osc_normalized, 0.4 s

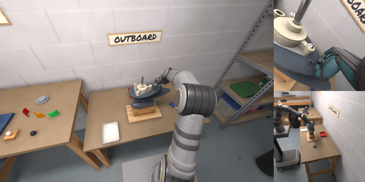R 566 -124 269, 0 0 -100, 100 2 0, 3, tips 15 28 90, 16 49 91, 6 38 53. Base. Head -12 44. Camera 20 141 805, 70 -15 -69, -21 -98 0

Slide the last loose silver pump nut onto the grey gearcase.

[-0.003, 0.005, -0.016, 0.000, 0.000, 0.000, 1.00, 0.000, 0.000, 0.000, 0.000, 0.000, 0.000, 0.000, 0.000, 0.000, 0.000, 0.000, 0.000, 0.000, 0.000]
